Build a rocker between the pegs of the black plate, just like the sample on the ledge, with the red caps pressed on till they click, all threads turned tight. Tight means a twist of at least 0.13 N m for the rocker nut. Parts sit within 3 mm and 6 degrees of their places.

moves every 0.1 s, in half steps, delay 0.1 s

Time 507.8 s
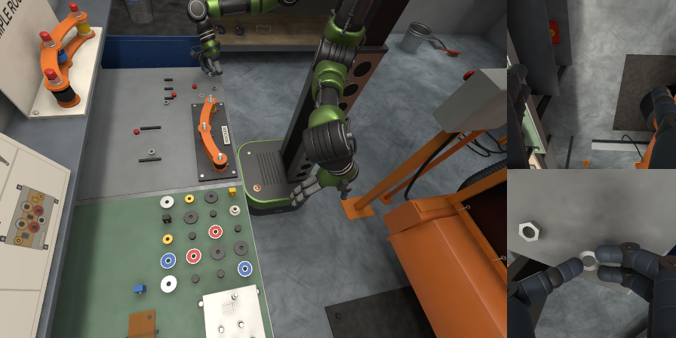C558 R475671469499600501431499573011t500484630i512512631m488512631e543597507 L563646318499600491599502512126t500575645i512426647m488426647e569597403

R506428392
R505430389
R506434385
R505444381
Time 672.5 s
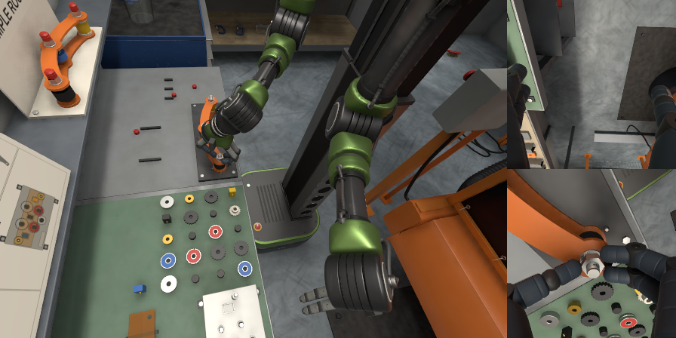C558 R492663356506600499598494479018t500482627i512516629m488518629e539596431 L564646256499600491599502513126t500575645i512426647m488426647e568597342

R502500501499414502500t500505499i500496499m500496499
R501500502499456502500t500510495i500492497m500492497
R499498504498492501500t500512493i500490496m500490496
R501498502498510499500t500509495i500493497m500493498
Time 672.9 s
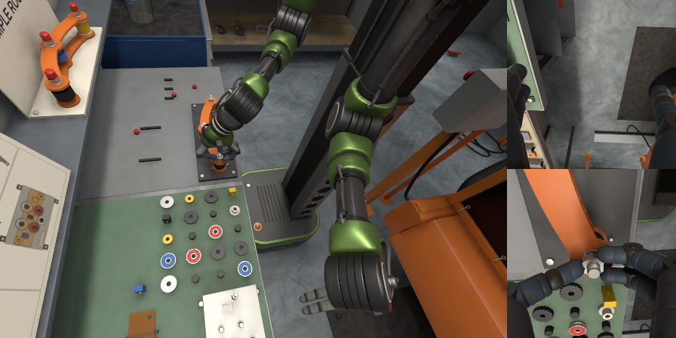C558 R492663356505600502597495524012t500486626i512514629m488515628e541597437 L564646256499600491599502513126t500575645i512426647m488426647e568597342

R501498502500528500500t500506496i500494497m500495498
R501498502500556500500t500507497i500493497m500494498
R503498503499582502500i500493497m500493497
R503498503499594502500t500509496i500492497m500491497
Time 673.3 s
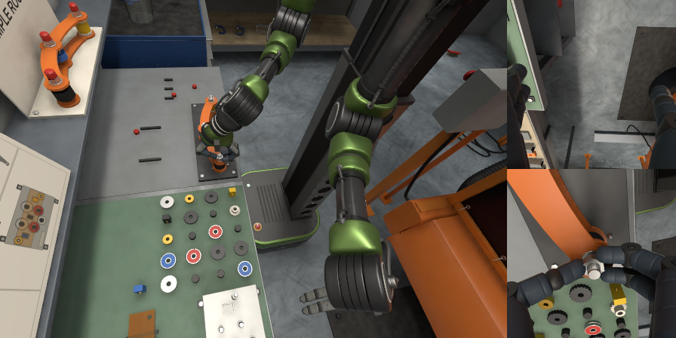C558 R492663356506600500600494502011t500486627i512512629m488515629e541596436 L564646256499600491599502513126t500575645i512426647m488426647e568597342

R502498501499592502500t500511494i500492496m500490495
R502498499500582500500t500512493m500489494
R501498498502574501500t500513493i500494497m500487494
R501498498502570501500m500486493
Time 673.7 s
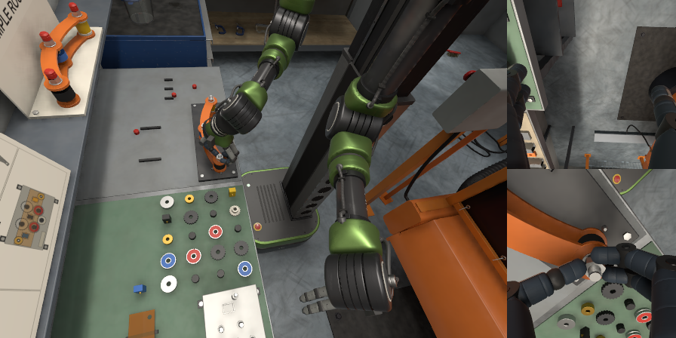C558 R492663357505600497589494455008t500487627i512508628m488516630e538595429 L564646256499600491599502513126t500575645i512426647m488426647e568597342

R499498496502556501500
R499498496502534501500
Ri500498499m500484492
hold
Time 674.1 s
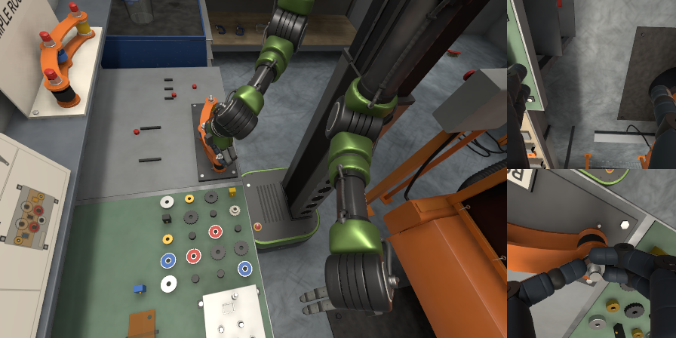C558 R493663357503600496569495427007t500487627i512506628m488517630e536594425 L564646256499600491599502513126t500575645i512426647m488426647e568597342

hold
R499500502500500500500
hold
hold
hold
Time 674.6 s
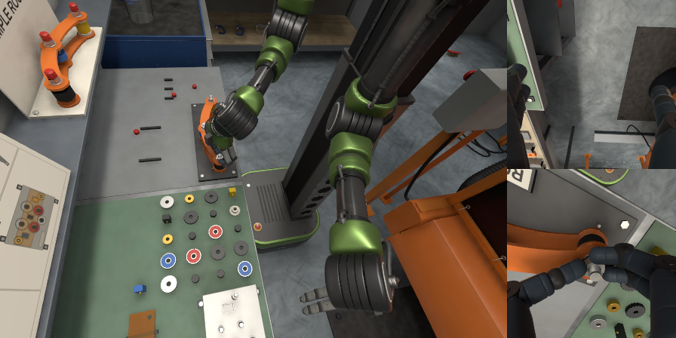C558 R493663357503600496568495427008t500487627i512506628m488517630e536594424 L564646256499600491599502513126t500575645i512426647m488426647e568597342

R501500502500500500500
Ri500499500
hold
hold
R501498502500500500500
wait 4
R498500499500498500500t500507496i500499500m500490495
R497500497500492500500t500501500i500499500m500499500
R497500495500488500500t500499500i500501500m500501500
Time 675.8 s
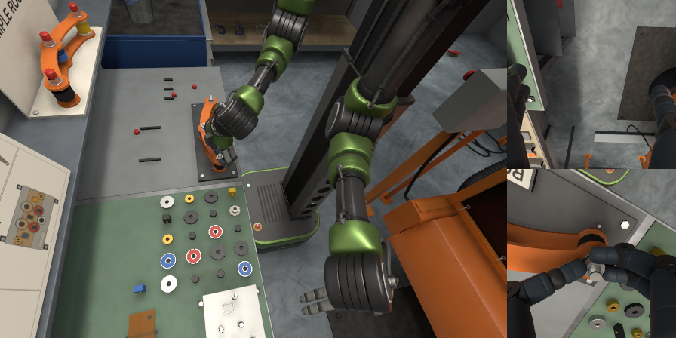C558 R493663357503600496569495428008t500487627i512507629m488517630e536594425 L564646256499600491599502513126t500575645i512426647m488426647e568597342

R497500497500486500500t500497500i500503500m500503500
Rt500496500i500504500m500504500
Ri500504500m500504500
Rt500498500i500504500m500501500
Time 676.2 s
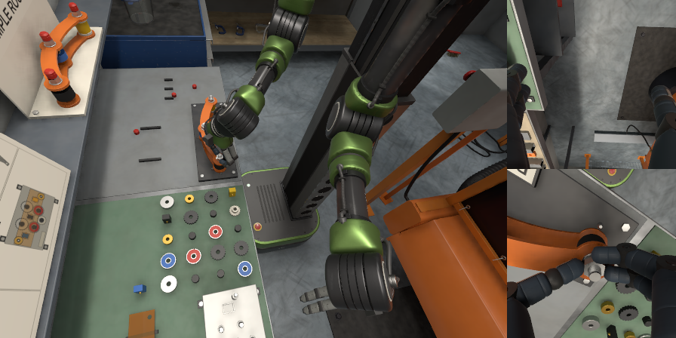C558 R492663357504600497574495433013t500484627i512509628m488519630e536594425 L564646256499600491599502513126t500575645i512426647m488426647e568597342

Rt500498500i500504501m500498500
Ri500504501m500498500
R499498496498494499500
R501500498500464500500t500501500
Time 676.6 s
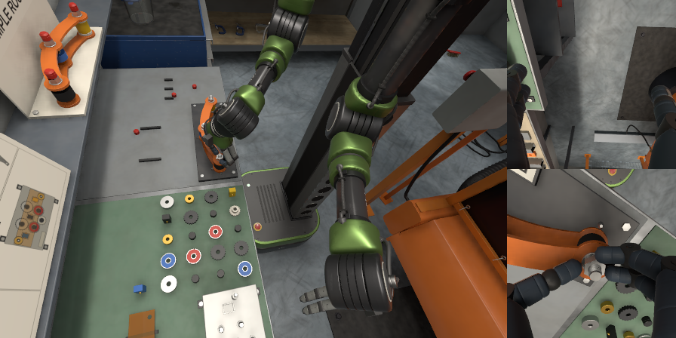C558 R492663356504600497574495433017t500482627i512513629m488519630e536594425 L564646256499600491599502513126t500575645i512426647m488426647e568597342

R502500501500432500500t500501500
R501498502500408500500
R501498502498400499500t500497503i500503502
R500498500498400501500t500499501i500500501m500499500
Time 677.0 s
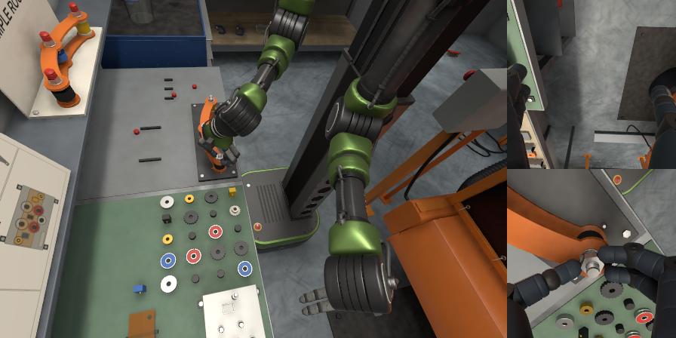C558 R492663356505600498593495462018t500482627i512514629m488519630e538595429 L564647256499600491599502513126t500575645i512426647m488426647e568597342

R502500501498406501500t500503499i500497499m500497499
R502500501499440502500t500509496i500492497m500493497
R499500502499480502500t500513492i500489494m500490495
R500498500498504499500t500509494i500492496
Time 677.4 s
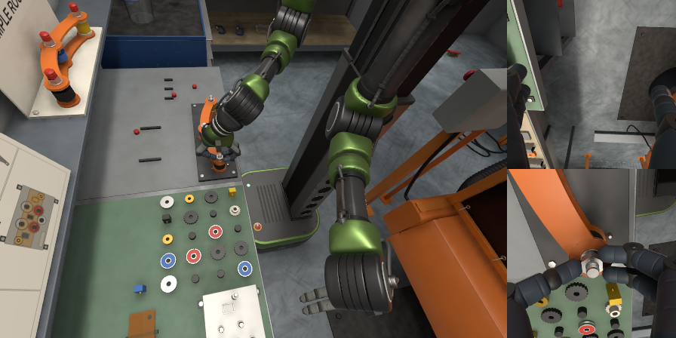C558 R492663356505600501598495517014t500484627i512513629m488516629e541597437 L564646256499600491599502513126t500575645i512426647m488426647e568597342

R502498501498516499500t500509495i500491496m500494498
R502498501500540500500t500509495
R502498501499564502500t500511494i500489495m500491497
R502498501499582502500
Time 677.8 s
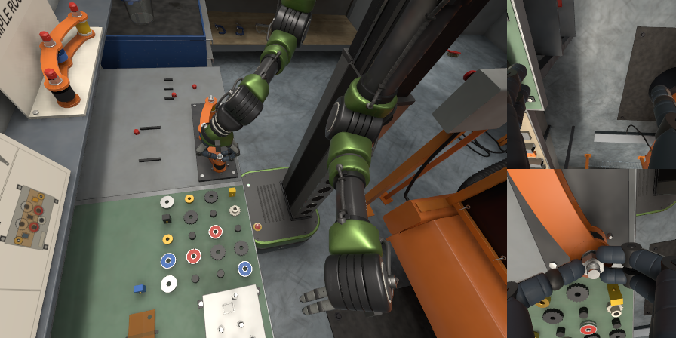C558 R492663356506600500599494509011t500486626i512512629m488514628e541596436 L564646256499600491599502513126t500575645i512426647m488426647e568597342

R502498501499588502500
R502498501500584500500m500489495
R500498500502576501500
R501498498501570502500
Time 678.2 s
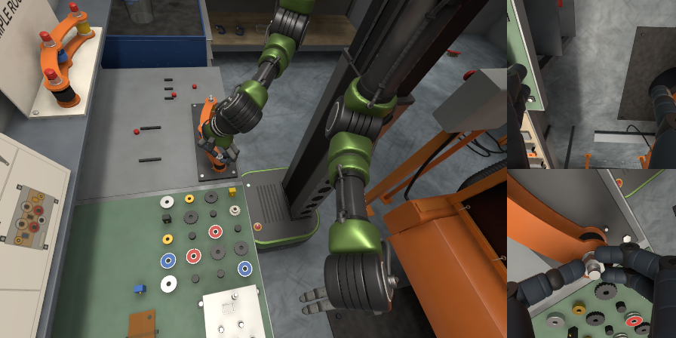C558 R492663356505600497591494460010t500486626i512511629m488515630e538595430 L564646256499600491599502513126t500575645i512426647m488426647e568597342

R501498498501566502500
R499500498501546502500t500511494i500495497m500486493
Ri500498500
Rt500511495i500500503m500485492
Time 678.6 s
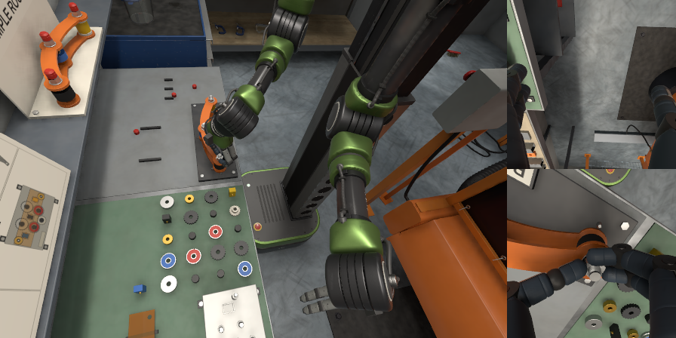C558 R493663357504600496571494430006t500487626i512504626m488516630e536594425 L564646256499600491599502513126t500575645i512426647m488426647e568597342

hold
R497500495500502500500i500501503m500484491
R500500500500500500500
hold
Rt500510495i500501503m500483489
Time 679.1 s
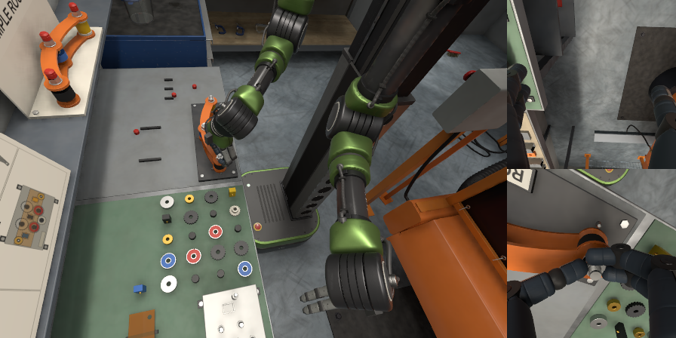C558 R493663357503600496568495427005t500488626i512504626m488516631e536594424 L564646256499600491599502513126t500575645i512426647m488426647e568597342

hold
R502500501500500500500
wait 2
Ri500502503m500482488
R501500502500500500500
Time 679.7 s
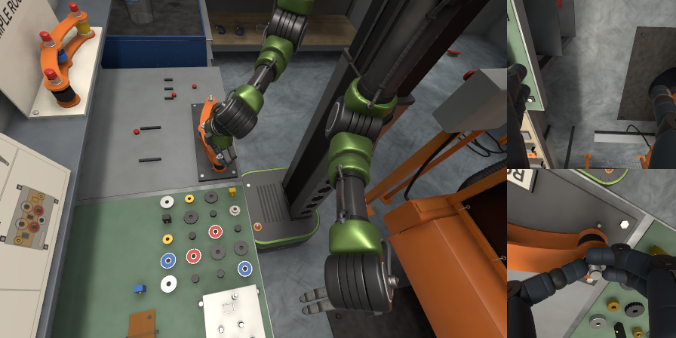C558 R493662357504600496568495427005t500488627i512504627m488517631e536594425 L564646256499600491599502513126t500575645i512426647m488426647e568597342

hold
Rt500510495m500481487
hold
R502500501
R500500500500498500500t500506497i500501501m500488493
R499502496500494500500t500501499i500500501m500499499
R498504493499490502500t500499500i500501500m500501500
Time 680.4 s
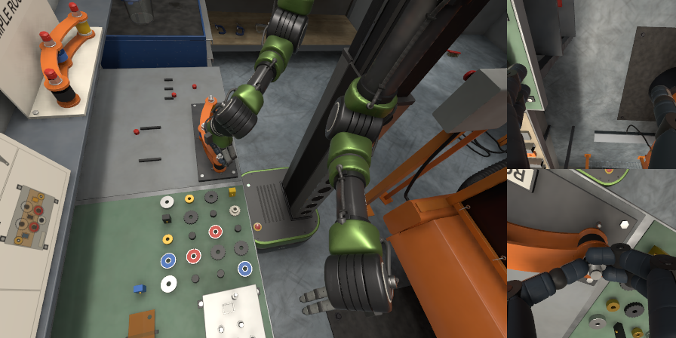C558 R493662357504600496569494428005t500488627i512504628m488517631e536594425 L564646256499600491599502513126t500575645i512426647m488426647e568597342

R498504493499488502500t500498500i500503500m500503500
R497502495499488502500t500497500i500505501m500504500
R497502495t500495500i500512502m500506500
R497500495500496500500t500493501i500517504m500502499
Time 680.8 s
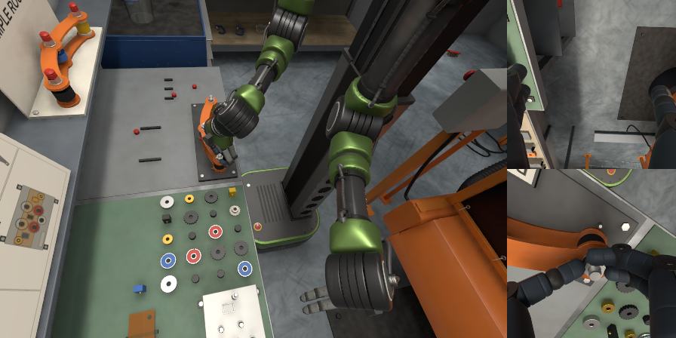C558 R492663357504600496574495433011t500485627i512504626m488520631e536594425 L564646257499600491599502513126t500575645i512426647m488426647e568597342

Rt500495502i500520506m500499500
Rt500498502i500519507
Ri500507503m500498500
R501502502500482500500i500498500
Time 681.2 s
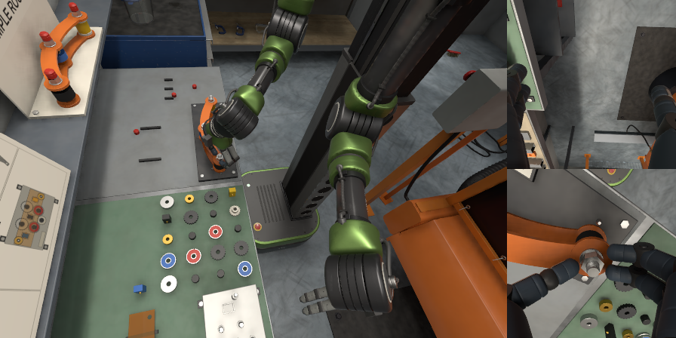C558 R492663356504600496574495433025t500480628i512523631m488521631e536594425 L564646256499600491599502513126t500575645i512426647m488426647e568597342

R501502502500444500500t500499501i500495499
R501502502500410500500t500501501i500494499m500498500
R501502502500390500500t500501500i500499499m500498499
R500502500499406502500t500505498i500497498m500495498
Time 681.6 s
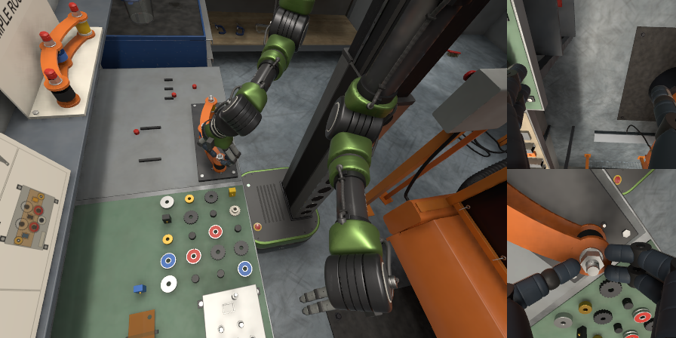C558 R492663355505600498593495465021t500481628i512520631m488519631e538595428 L564646256499600491599502513126t500575645i512426647m488426647e568597342

R498502499499448502500t500509495i500493496m500492496
R499502498498486501500t500513492i500489495m500489495
R500500500498506499500m500491496
R502498501498526499500t500510495i500490497m500492498
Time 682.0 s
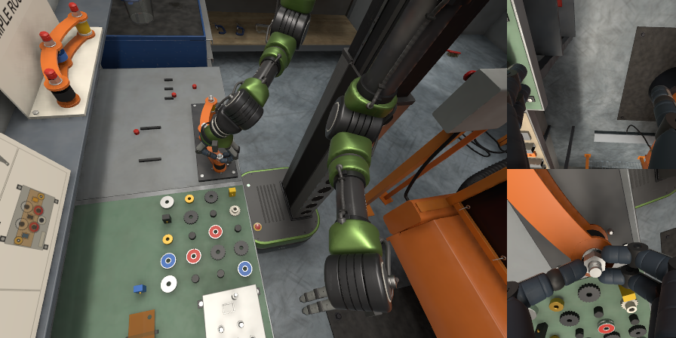C558 R492663355505600500600495494011t500487625i512517628m488512628e540596433 L564646256499600491599502513126t500575645i512426647m488426647e568597342

R500498500500558500500
R500498500499578502500i500490496m500492497
R500500500499582502500t500511494m500491496
R500500500499576502500m500490495
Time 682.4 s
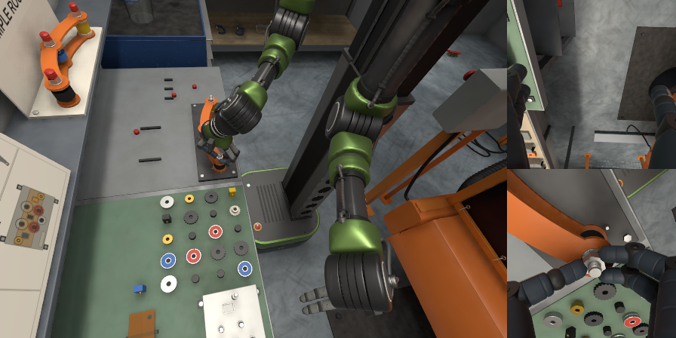C558 R492663356505600498592494462010t500487626i512515629m488513629e538595430 L564646256499600491599502513126t500575645i512426647m488426647e568597342

R501498498502572501500
R501498498502560501500
hold
R499498496499518502500
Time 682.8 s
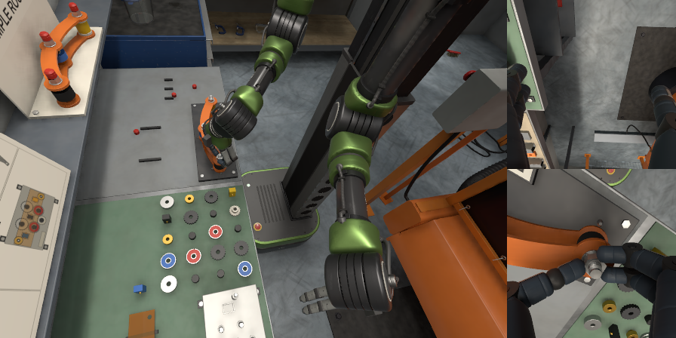C558 R492663356504600496572495431011t500486627i512513629m488515629e536594424 L564646256499600491599502513126t500575645i512426647m488426647e568597342

hold
hold
hold
R500500500500500500500
hold
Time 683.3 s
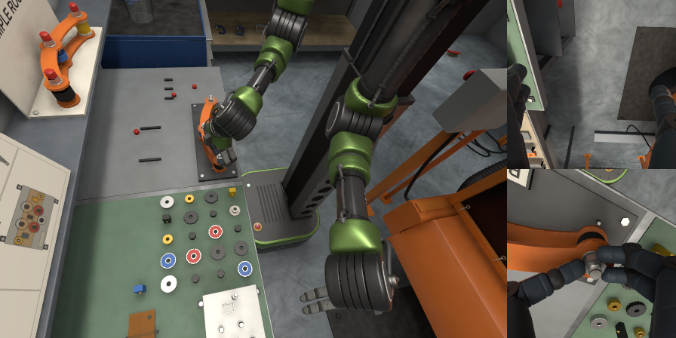C558 R492663356503600496567495426011t500486627i512513629m488515629e536594424 L564646256499600491599502513126t500575645i512426647m488426647e568597342

hold
hold
R499500498500496500500t500508496i500496498m500491497
R497498495502490501500t500502499i500499499m500497499
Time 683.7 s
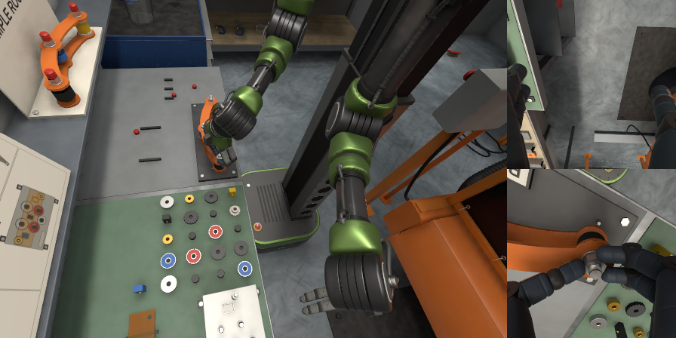C558 R492663356503600496568494427011t500486627i512513629m488515629e536594424 L564646256499600491599502513126t500575645i512426647m488426647e568597342

R497498495502486501500t500499500i500501500m500501500
R498500493500480500500t500498500i500502500m500502500
R500500494500456500500t500498500i500503500m500503500
R499500496498428499500t500501500i500501500m500501501
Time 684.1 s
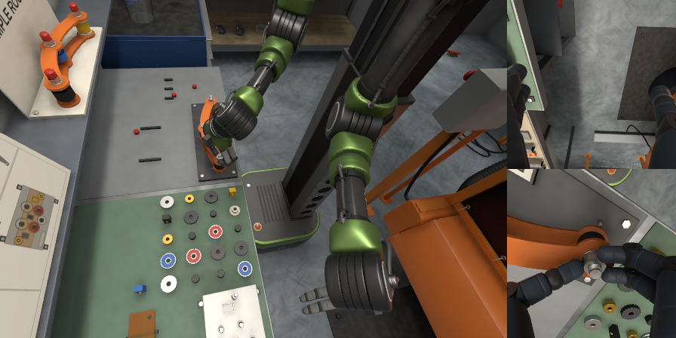C558 R492663356504600497574495432013t500485627i512513629m488516629e536594424 L564646256499600491599502513126t500575645i512426647m488426647e568597342

R499498496498408499500t500501500
R501498498499408502500t500497503i500502502m500498502
R500500500499440502500m500496501
R501500502499478502500t500497502i500501501m500496501
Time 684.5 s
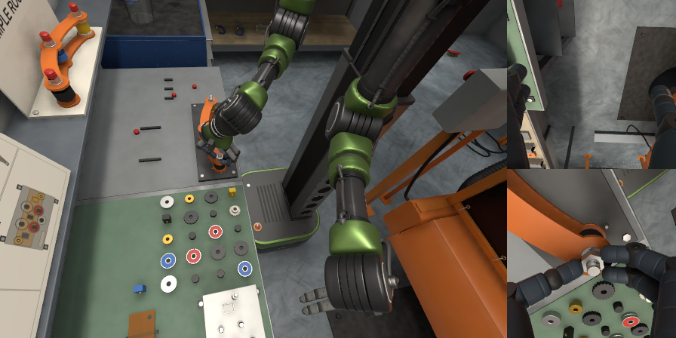C558 R492663355505600499597494475016t500484628i512517630m488517630e539596430 L564646256499600491599502513126t500575645i512426647m488426647e568597342

R499502504500504500500m500495500
R499502504500514500500t500504498i500496498m500497498
R499502504500534500500t500510494i500491496m500494495
R501502504500554500500t500514491i500488494m500492494
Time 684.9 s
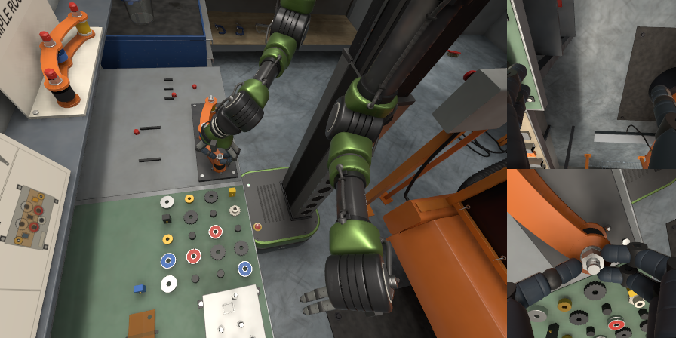C558 R492663355505600499598495483015t500483628i512517630m488512630e539596431 L564646256499600491599502513126t500575645i512426647m488426647e568597342

R501500504500566500500t500511493i500489495
R501500504500568500500t500511494i500488495m500494497
R503500505500568500500t500510495i500489496m500495498
R502500507500564500500t500511494i500487495m500497500
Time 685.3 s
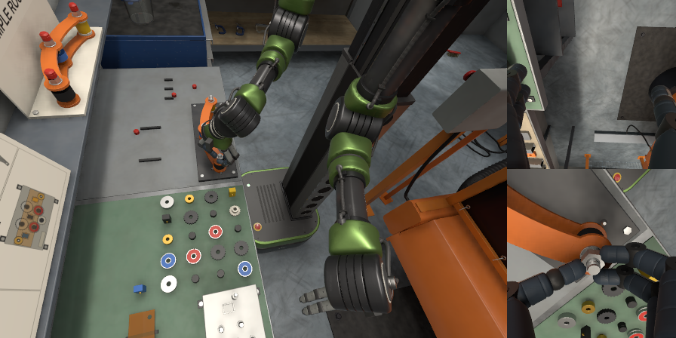C558 R491663355505600497588495453009t500486626i512516629m488508627e537595426 L564647256499600491599502513126t500575645i512426647m488426647e568597342

R505500506500544500500m500500501
Ri500487494
Ri500487494
hold
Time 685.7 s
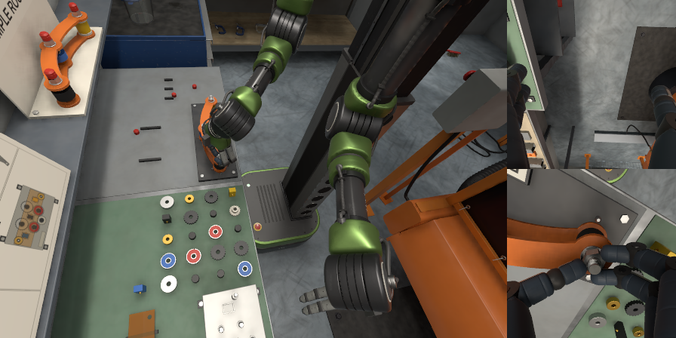C558 R491663355504600496568494426007t500487627i512517630m488506627e535594423 L564646256499600491599502513126t500575645i512426647m488426647e568597342

hold
R501498502500500500500
hold
Ri500485492
hold
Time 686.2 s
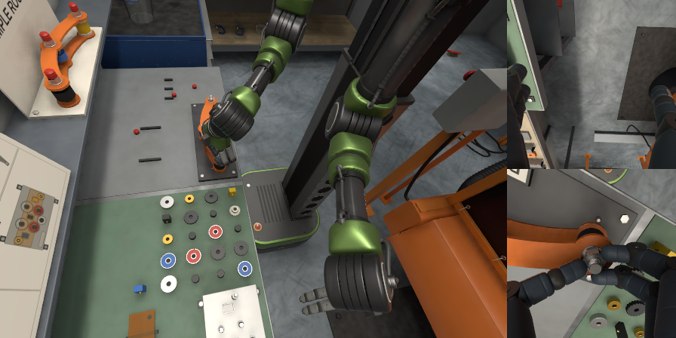C558 R491663355505600496567494426007t500487626i512517631m488506627e535594423 L564647256499600491599502513126t500575645i512426647m488426647e568597342

R501498502500500500500
hold
hold
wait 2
R504500501499496504500t500505498i500492496
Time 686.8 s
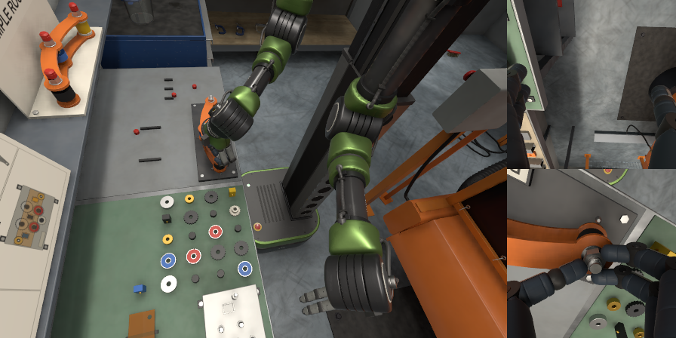C558 R491663355505600496568494427007t500488626i512517631m488506627e535594423 L564646256499600491599502513126t500575645i512426647m488426647e568597342

R504502501499490504500t500499500i500499500
R506502502499486504500t500499500i500501500m500502500
R506502502499486502500t500498499i500503500m500504500
Rt500497499i500505500m500505500
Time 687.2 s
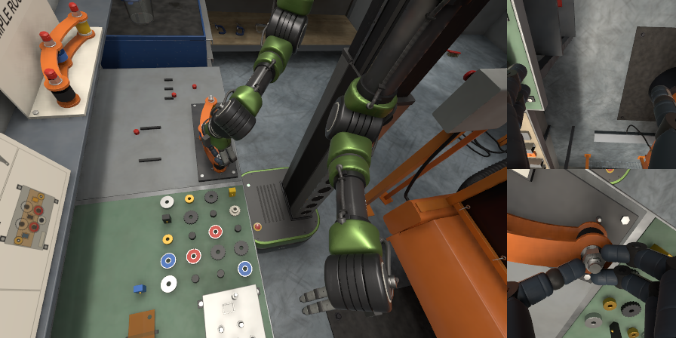C558 R491663355504600496572494431009t500486627i512517630m488506626e536594424 L564646256499600491599502513126t500575645i512426647m488426647e568597342

R503502503m500505501
Rt500498500i500502500
Ri500499500m500503501
Rt500500501m500503501
Rt500501500m500502501
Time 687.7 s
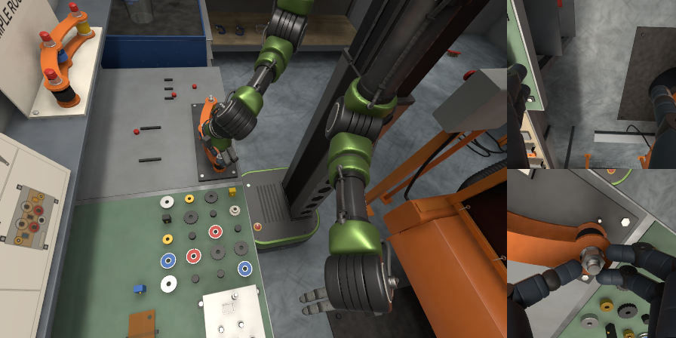C558 R491663355504600496574495433017t500483626i512521631m488512627e536594424 L564646256499600491599502513126t500575645i512426647m488426647e568597342

Rm500501501
R501500502500480500500
R503500503500448500500m500499500
R503498503500420500500t500497503i500499500m500504503
R505498504500408500500t500499502i500498499m500502502
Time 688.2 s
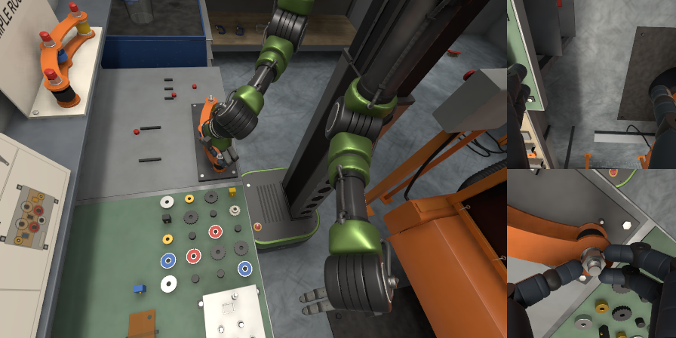C558 R492663355505600497582494443016t500484626i512520630m488513628e537594426 L564647256499600491599502513126t500575645i512426647m488426647e568597342

R503498503499426502500t500504499i500494498m500497500
R503500503499462502500t500510495i500491496m500491496
R501500502498494501500t500512492i500490495m500489494
R501500504498508499500t500511494i500493497
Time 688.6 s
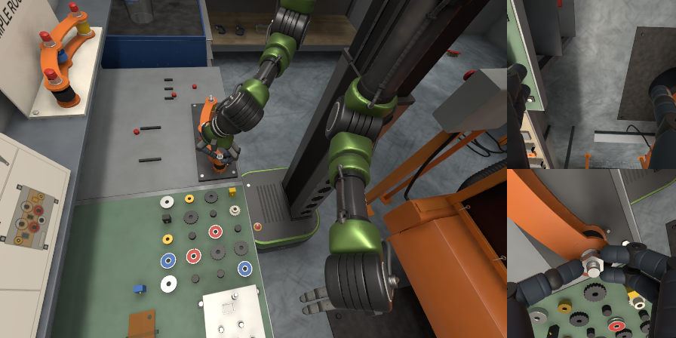C558 R492663355505600500599495485013t500485627i512515629m488514630e539596432 L564646256499600491599502513126t500575645i512426647m488426647e568597342

R501498504500522500500t500510495m500489495
R501498504500542500500t500507498i500495499m500491497
R501498504499558502500t500507497m500490496
R501500502499566502500t500509495i500494498m500488495
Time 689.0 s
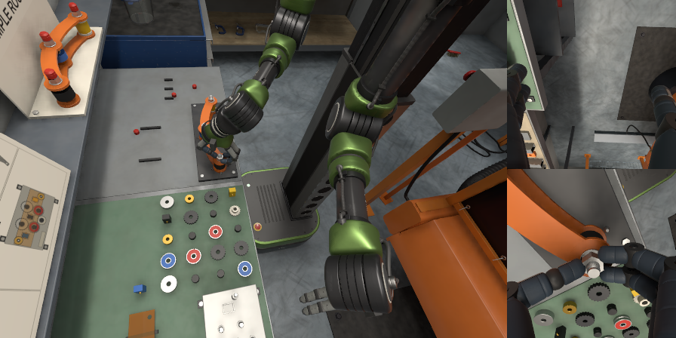C558 R492663356506600498596494472012t500486627i512514629m488515630e539596431 L564646256499600491599502513126t500575645i512426647m488426647e568597342

R501500502501568502500t500511494i500494497m500486493
R500500500502568501500t500512493m500485492
R500500500500556500500m500484491
hold
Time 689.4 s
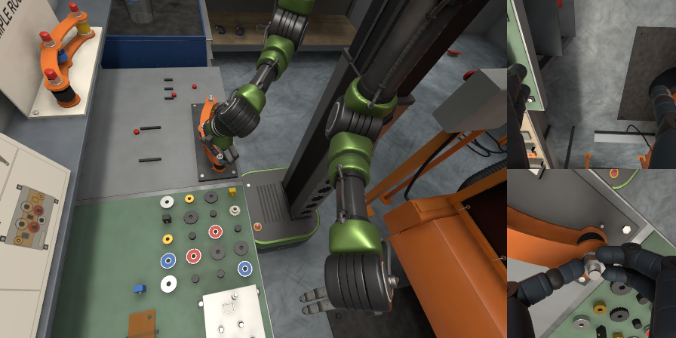C558 R492663356504600497580495441012t500485627i512512629m488516632e537594426 L564646256499600491599502513126t500575645i512426647m488426647e568597342

hold
R498498499502504501500
Ri500498499m500483490
hold
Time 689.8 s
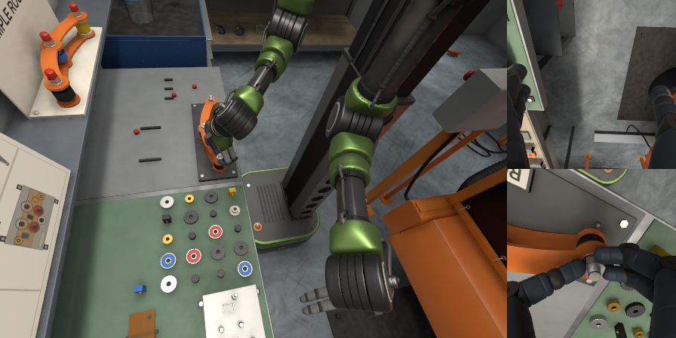C558 R493663356504600496567494426010t500486627i512511628m488517632e536594424 L564646256499600491599502513126t500575645i512426647m488426647e568597342

hold
R499500502500500500500
hold
Rt500510494m500482489
hold
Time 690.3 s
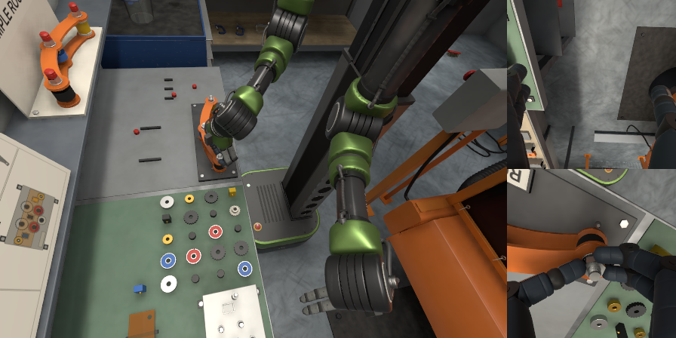C558 R493663356504600496567494426010t500486627i512511628m488517632e536594424 L564646256499600491599502513126t500575645i512426647m488426647e568597342

R501500502500500500500
hold
hold
Ri500499500m500482488
R501498502500500500500
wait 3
R500500500501494502500t500508495m500485490
R499500498501488502500t500503499i500499500m500494497
R497498497501484502500t500499500i500501500m500501500
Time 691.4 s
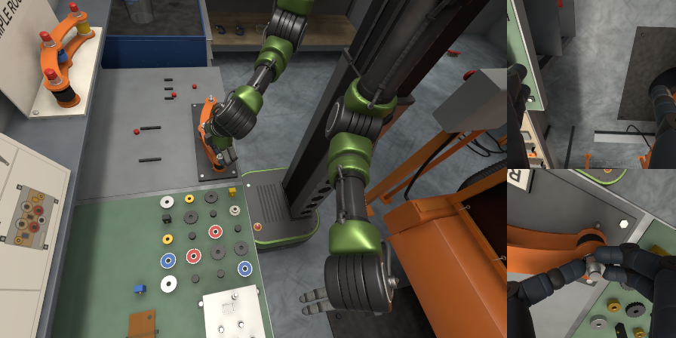C558 R493663356504600496568494427010t500486627i512511629m488517632e536594425 L564646256499600491599502513126t500575645i512426647m488426647e568597342

R499498498500478500500t500498500i500502500m500502500
R499500498500454500500t500497500i500503500m500504500
R499500498500426500500t500500499i500501500m500501501
R499500498500406500500m500501500
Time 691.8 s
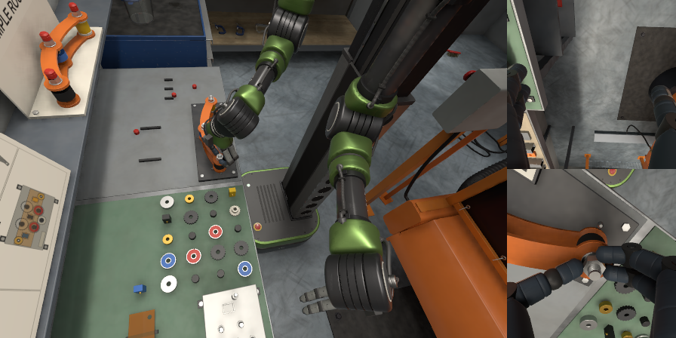C558 R492663356504600497578495438015t500484627i512513629m488519631e537594426 L564646256499600491599502513126t500575645i512426647m488426647e568597342

R501500498500406500500t500497502i500502502m500495499
R500498500499440502500m500494499
R501498502498478501500
R501500502498504499500
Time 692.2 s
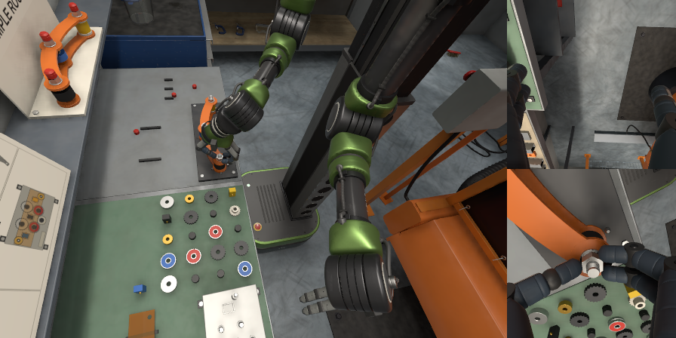C558 R492663356505600500598495483016t500483628i512515630m488517631e539596432 L564646256499600491599502513126t500575645i512426647m488426647e568597342

R501502504500514500500t500505498i500496498m500497498
R501502504500534500500t500511494i500492496m500493495
R501502504500556500500t500514491i500489494m500489493
R499500504500568500500t500511493
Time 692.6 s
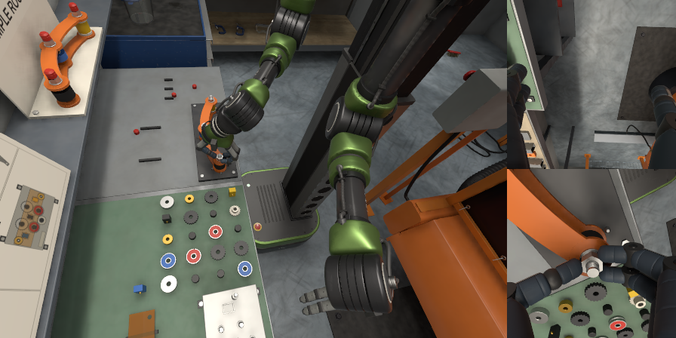C558 R492663355505600499598495478012t500484627i512514629m488514630e539596432 L564647256499600491599502513126t500575645i512426647m488426647e568597342

R499498504500570500500t500511494i500490496m500488494
R499498502499568502500i500491496
R500498500501564502500m500486493
R498498499501546502500m500485492
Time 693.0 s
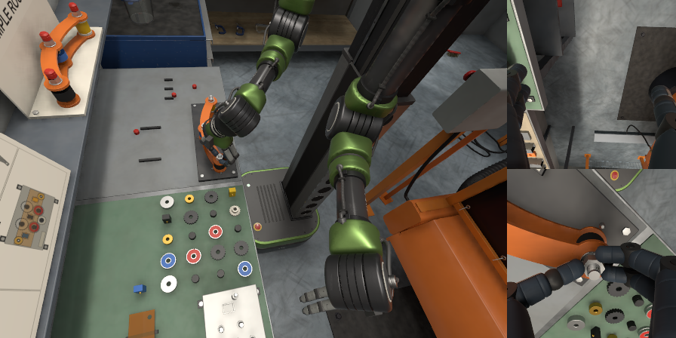C558 R492663356505600497583494445012t500485627i512512629m488516631e537595426 L564646256499600491599502513126t500575645i512426647m488426647e568597342

hold
R496498499500508500500i500495497m500484491
hold
hold
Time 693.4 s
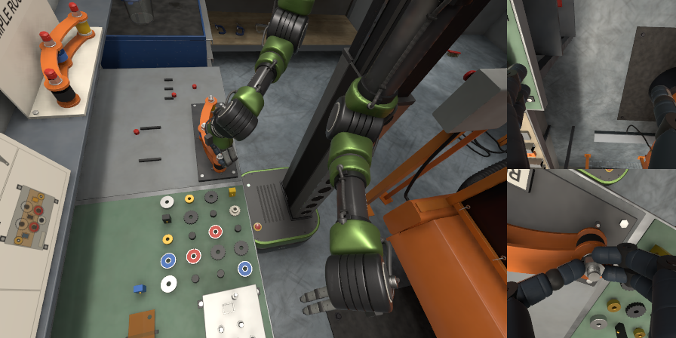C558 R493663356503600496567495426010t500486626i512509628m488516631e536594424 L564646256499600491599502513126t500575645i512426647m488426647e568597342

R499500502
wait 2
Rt500510495i500496498m500483490
Rt500509496i500497499m500486492
R498500499500494500500t500504498i500499499m500494497
R496498499500488500500t500499500i500500499m500501500
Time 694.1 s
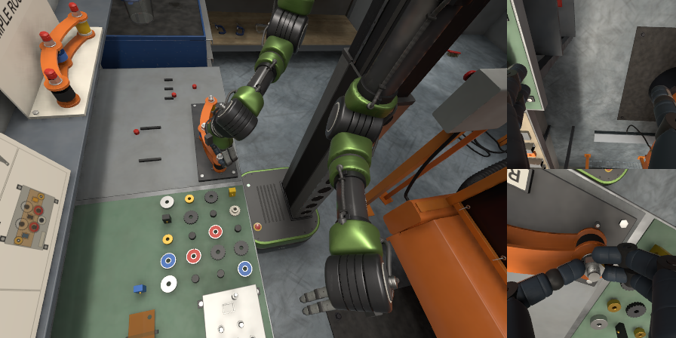C558 R493663356503600496567495426010t500486627i512509629m488516631e536594424 L564646256499600491599502513126t500575645i512426647m488426647e568597342

R496498499500484500500t500498500i500502500m500502500
R497498497500482500500t500497500i500502500m500503500
R497498497500460500500t500497500i500502500m500503500
R497498495500432500500t500500499i500499499m500501500
